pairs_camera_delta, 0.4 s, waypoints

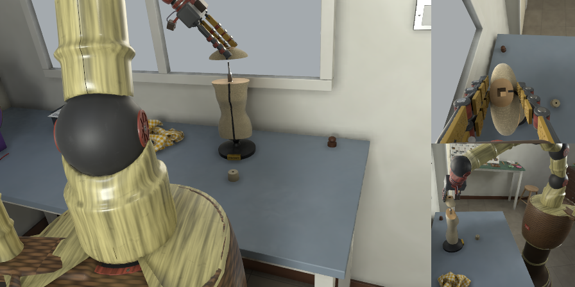R 34 -294 1208, 70 64 31, -19 59 -78, 45. Base. Camera 692, -11 -87 -48

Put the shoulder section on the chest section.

position x=+4 y=+33 z=+20 grip=-24 | base forward=+0 left=+0 turn_left=+0.0
